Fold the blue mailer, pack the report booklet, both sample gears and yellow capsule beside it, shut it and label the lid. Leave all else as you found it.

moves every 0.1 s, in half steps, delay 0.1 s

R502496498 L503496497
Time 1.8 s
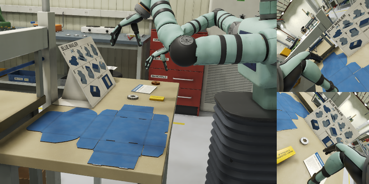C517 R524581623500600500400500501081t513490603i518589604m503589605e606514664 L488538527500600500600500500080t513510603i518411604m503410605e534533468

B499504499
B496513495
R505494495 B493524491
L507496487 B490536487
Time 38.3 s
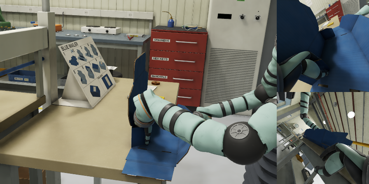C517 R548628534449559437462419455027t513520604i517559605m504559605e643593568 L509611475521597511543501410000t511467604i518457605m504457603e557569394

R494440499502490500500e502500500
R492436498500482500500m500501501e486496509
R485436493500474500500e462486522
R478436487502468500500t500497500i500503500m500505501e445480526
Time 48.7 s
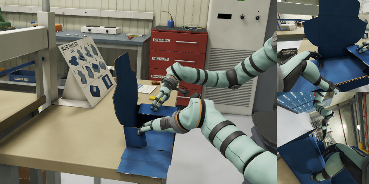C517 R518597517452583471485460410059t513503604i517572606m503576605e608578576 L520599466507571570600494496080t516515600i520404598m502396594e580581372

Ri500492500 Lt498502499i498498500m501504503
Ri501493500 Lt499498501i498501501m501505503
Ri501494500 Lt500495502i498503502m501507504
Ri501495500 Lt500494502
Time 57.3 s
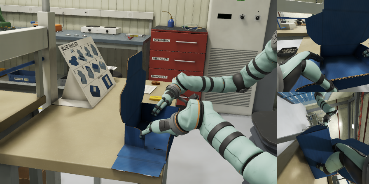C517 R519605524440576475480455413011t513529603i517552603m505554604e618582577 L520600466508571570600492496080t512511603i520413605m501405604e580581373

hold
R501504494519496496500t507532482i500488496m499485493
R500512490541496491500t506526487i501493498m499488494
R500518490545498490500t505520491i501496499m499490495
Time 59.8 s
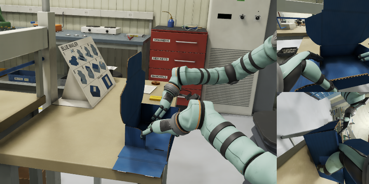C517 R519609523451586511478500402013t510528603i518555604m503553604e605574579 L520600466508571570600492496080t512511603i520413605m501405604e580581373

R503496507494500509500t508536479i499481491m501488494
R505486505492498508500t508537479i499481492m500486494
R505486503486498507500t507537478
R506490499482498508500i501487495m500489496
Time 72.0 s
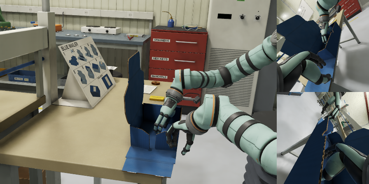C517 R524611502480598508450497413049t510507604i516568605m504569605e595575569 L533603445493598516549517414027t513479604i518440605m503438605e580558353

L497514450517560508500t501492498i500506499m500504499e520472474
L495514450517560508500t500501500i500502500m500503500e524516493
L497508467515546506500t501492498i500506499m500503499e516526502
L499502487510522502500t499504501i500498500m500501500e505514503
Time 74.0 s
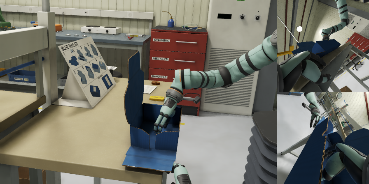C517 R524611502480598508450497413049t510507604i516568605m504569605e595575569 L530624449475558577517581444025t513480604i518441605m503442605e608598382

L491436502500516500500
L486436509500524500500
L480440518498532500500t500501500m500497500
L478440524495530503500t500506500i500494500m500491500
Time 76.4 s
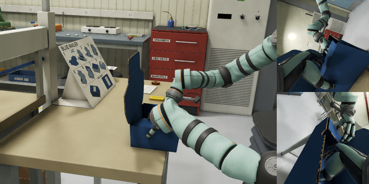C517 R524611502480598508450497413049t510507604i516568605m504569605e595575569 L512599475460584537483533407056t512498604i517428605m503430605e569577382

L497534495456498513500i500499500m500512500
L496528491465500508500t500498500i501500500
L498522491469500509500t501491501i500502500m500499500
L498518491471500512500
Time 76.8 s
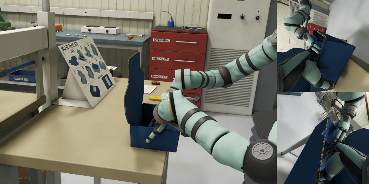C517 R524611502480598508450497413049t510507604i516569605m504569605e595575569 L512605472452587512483504402047t512495604i518431605m503439605e564574384

L498512491486500509500
L498502491510500502500t500493499i500505499m500502499
L498498491523500497500t500494499i500506499m500504499e527518481
L496498491528500496500t500495499i500507499m500505499
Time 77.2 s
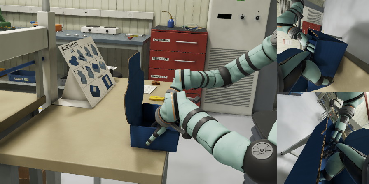C517 R524611502480598508450497413049t510507604i516569605m504569605e595575569 L512607471449585514482505402037t513486604i517434605m503437605e567575382

L496498491530500496500t500495500i500507500m500505500
L496498489530500496500t500495500i500507500m500505500
L498498491521498497500t500493499i500508499m500506499
L497496497511498498500t500492499i500509499m500508499
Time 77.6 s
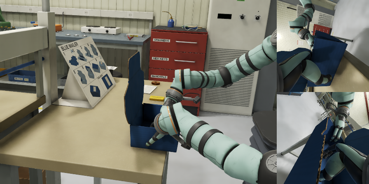C517 R524611502480598508450497413049t510507604i516569605m504569605e595575569 L511607470452582530483524404027t513480604i517440605m503440605e572578379

Lt500492498i500509498m500508498
L498498500t500492498i500509498m500508498
Lt501492498i500509498m500508498
Lt501491498i500509498
Lt501490498i499510498m501508498
Lt501489497i499510497
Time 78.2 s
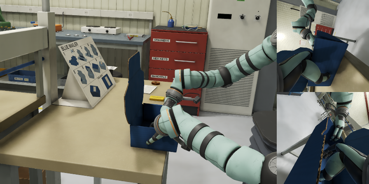C517 R524611502480598508450497413049t510507604i516569605m504569605e595575569 L511606470452582531483526405018t513475603i517444605m504445606e572578379

Lt501488496i499511497m501509497
L498498498508500500500t501487496
L497498495519500496500t502486495i500512496
L497496495517500496500t502485495i500513496m500510497
L497496495509500498500
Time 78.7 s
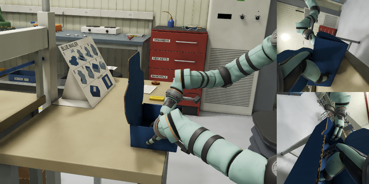C517 R524611502480598508450497413049t510507604i516569605m504569605e595575569 L511606470453580538483534408017t513474603i518445605m504444606e574580378

Lt503484494i499514495m500511495
hold
Lt503482494i499515495m500512495
hold
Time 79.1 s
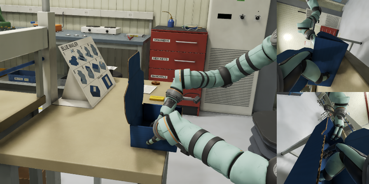C517 R524611502480598508450497413049t510507604i516569605m504569605e595575569 L511606470453580539483535408015t513474603i518446605m504445606e574580378

Lt503481492i499515494
Lt503480492m500512495
Lt503479491i499515494
Lt504476489i499517493m500514494
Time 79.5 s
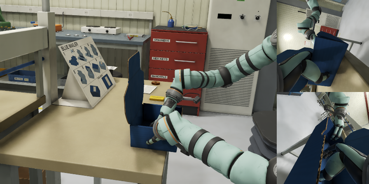C517 R524611502480598508450497413049t510507604i516569605m504569605e595575569 L511606469453579539483535408013t513473603i518448604m503447605e575580378

Lt504475489i499518493m501515494
Lt504474488i499518493m501515494
L500498502496500501500t504473488i499517493m501514494
L501498504487500503500t503478490i499510496m500510496
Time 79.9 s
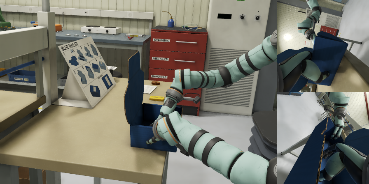C517 R524611502480598508450497413049t510507604i516568605m504569605e595575569 L511606469453580538483534407005t513471603i518455603m503452604e574579378

L501500504481500504500t503481493i499507498m501508497
L501502506477500503500t503484494i501505498m501507497
L501502506477500503500t502486495i501504498m501506497
L501504506477500503500t502488496i500503499m500505498
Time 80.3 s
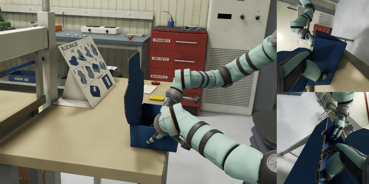C517 R524611502480598508450497413049t510507604i516568605m504569605e595575569 L511607469450583524482518403005t513471603i518454603m503453604e570576379

L501506506477500503500t502489496i500502499
L501506506476498505500t502489497m500504499
L501506506481498504500t502490497m500503499
Lt502489497i500502500
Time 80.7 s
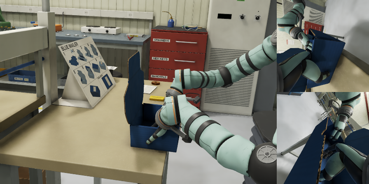C517 R524611502479598508450497413049t510507604i516568605m504569605e595575569 L511607469447584510483501401005t513472603i518454603m503454604e566574381

Li500501500
hold
hold
L500502502507502497500t503482493i499506498m501505498
L500502502513502495500t504475488i499511495m501507497
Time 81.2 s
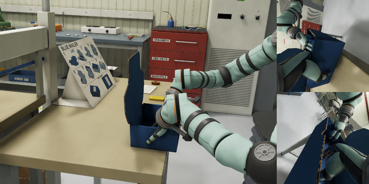C517 R524611502480598508450497413049t510507604i516568605m504569605e595575569 L511607469447584511483502402005t513472603i518454604m503454604e566574381

L498500502515500495500t504474487m501508496
L500500502515500495500t504473487i499512495m500510496
L500498502517500498500t504475488
L500498502517500498500t504477490i500511496m500510496
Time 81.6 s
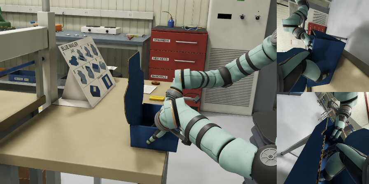C517 R524611502480598508450497413049t510507604i516568605m504569605e595575569 L511607469450584521483514403004t512471603i516455604m502454605e569575379

L498496502515500495500t504481492i501508497m502508496
L498494502515500497500t504486495i501504498m502506497
L498496502511500498500t503490497i500501499m501505497
Lt502494499i500499500m500505498
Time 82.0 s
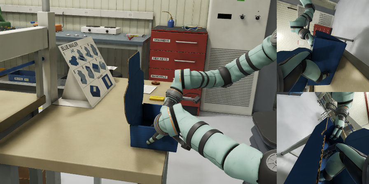C517 R524611502480598508450497413049t510507604i516568605m504569605e595575569 L511607469451582529483524404005t513471603i518454604m504453606e571576378

Lt502496499m500504498
Lt502494499
Lt502491498i500501500m500505498
Lt502488496i499506498m500505497
Lt502486495m500506497
Lt502489496i500505498m501505497
Lt502490497i500503499
hold
L499500504498500502500t502487496i500504499
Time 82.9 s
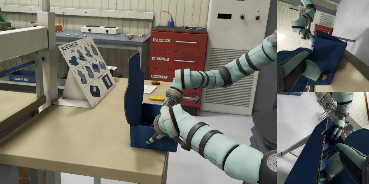C517 R524611502480598508450497413049t510507604i516568605m504569605e595575569 L511606469452582530483524404006t513472604i518454604m504453605e571576378

L501508506483500504500i500504498
L500516508468500505500t502488496
L500522508469498503500t502489496
L499526506477498503500
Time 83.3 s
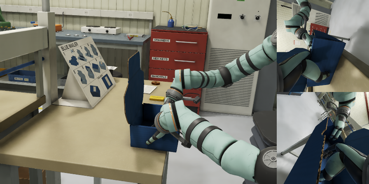C517 R524611502479597508450497413049t510507604i516568605m504569605e595575569 L511608469449584517482509402005t512472604i518455604m504454605e567575380

L499526506485500501500
L499528504
L498528502e508516508
Lt503488497i500504499m500504499
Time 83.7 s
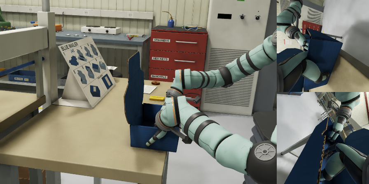C517 R524611502479597508450497413049t509507604i516569605m504569605e595575569 L512610470448585510483501401005t511473603i518455603m504455604e566575382

hold
hold
L496516501
L496510501
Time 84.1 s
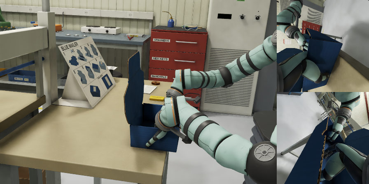C517 R524611502479597508450497413049t509508604i516569605m504569605e595575569 L512610470449586509483501401005t510474604i518456604m504456604e566575382

L496512501
L496516501
L496522501t503489497i499503499m500503499
L496526501i499502499m500502499
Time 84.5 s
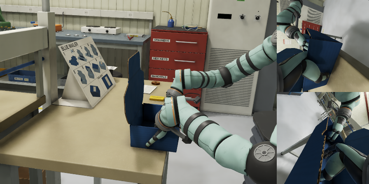C517 R524611502479597508450497413049t509508604i516569605m504569605e595575569 L512610470449585509483501401005t510474604i518456604m504456604e566575382

hold
L496526501t504490497
Lt504489497
Lt504487497i500503499m500503499
R499522506 L496522499t504484495i500504498
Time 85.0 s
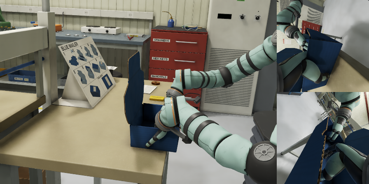C517 R525611502479597508450497413048t509508604i516569605m504569605e595575569 L512610470449586509483500401005t510474604i517456603m504456604e566575383

R499518506 L496510499t505482494i500506497m500504498
R495512505 L492500500t505484495i500505498
R480510506 L479498503t504485495i500504498
R467512509i501500500 L466498507t503486496m500504498
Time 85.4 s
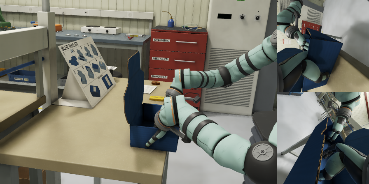C517 R523610502480598508450497413049t512507604i517569605m504569605e594575569 L510610470449586509483500401005t511473604i518456604m504455605e565574383

R460512511 L461500508t502488496
R458512513 L459500507t502492498i500504499m500503499
R459512511 L461500508t501497499i500501499m500502499
R461512510500498500500 L464500506t500501500i500499500m500500499
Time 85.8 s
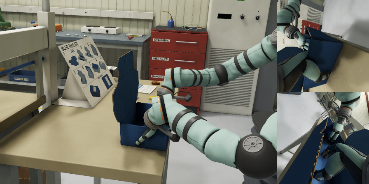C517 R514610504481598509450498413049t514507604i518568605m504569605e589572566 L501610472449585509483500402006t511473604i518455604m503454605e561572388

R475512509i500502500m500501500 L477500503t500501500m500499500
Rt499500500i500503500m500503500 Lt500502500i500498500m500498500
R497512505t498499500i500504500m500504500 L500500500500498502500t500502500i500498500m500498500
Lt501506500i500494501m500492500
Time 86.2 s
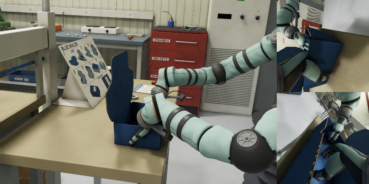C517 R511610504481598509451498413050t514507604i518569605m504571605e587571565 L498609472448585509483500401010t511475604i518453604m503452605e560571389

Rt498498501i500505501 Lt501508500i500489501m500487500
Ri500505501 Lt502506500i500489501
Rt497498501i500506501
R499508506
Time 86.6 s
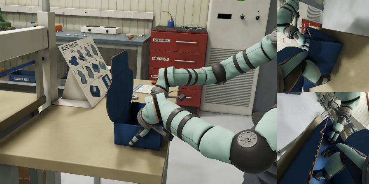C517 R511610504481598509451498413053t515507605i518572606m504573605e587571565 L498609472448585509484500401028t512482604i518442605m503440605e560571389

R500482510500500502500t496498500i500505499 Li500498500
R501450515t496497500i500503499 L502496500
R515422507t499499500i500499500 L515474499
R533412497500500500500t501500500i500497500 L528452496t500503501i500496501m500497500
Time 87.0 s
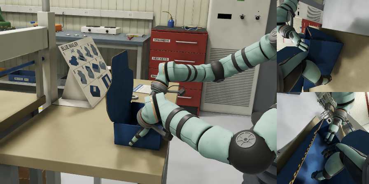C517 R512601506480598509451498413057t511505605i518576605m504573605e587567569 L499608472448585509484500401030t512482604i518440605m503439605e560571388

R541406493 L532438493500498498500t500505501i500495501m500495500
R539414492e494466519 L532432495499494494500i500495500
R524448495t501501500 L525426498500482484500
R508482500 L519424498498470475500t500501500e474462504
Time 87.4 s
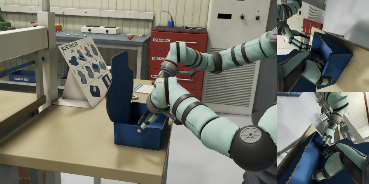C517 R519585505480598509451498413055t512505605i518573605m504573605e586560573 L505593471452588505491501400039t512487605i518435605m503435605e558564384

L512450501498478481500
hold
L502496498
hold
